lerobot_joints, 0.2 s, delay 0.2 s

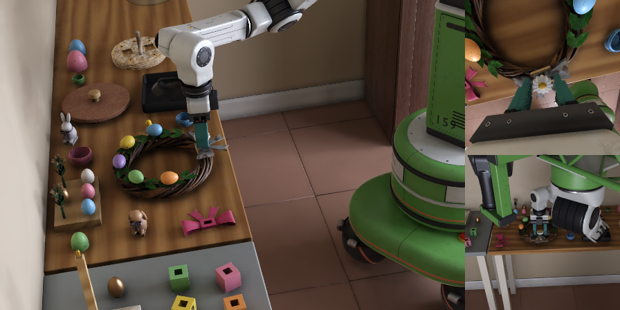R joints -107 -47 110 86 -136 102 42, 775 -218 76, 1 0 -100, -67 -74 0, 45. Torso joints 502. Base. Camera 1746 917 1117, -55 -59 -60, -69 72 -7
{"j1.pos": -107.2, "j2.pos": -47.0, "j3.pos": 110.1, "j4.pos": 86.1, "j5.pos": -135.7, "j6.pos": 101.5, "j7.pos": 42.2, "grip.pos": 48, "t1.pos": 502.0, "forward.pos": 0.0, "left.pos": 0.0, "turn_left.pos": 0.0}

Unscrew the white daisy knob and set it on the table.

{"j1.pos": -107.5, "j2.pos": -47.0, "j3.pos": 110.8, "j4.pos": 86.2, "j5.pos": -135.8, "j6.pos": 102.3, "j7.pos": 94.2, "grip.pos": 48, "t1.pos": 500.7, "forward.pos": 0.0, "left.pos": -0.1, "turn_left.pos": 0.0}
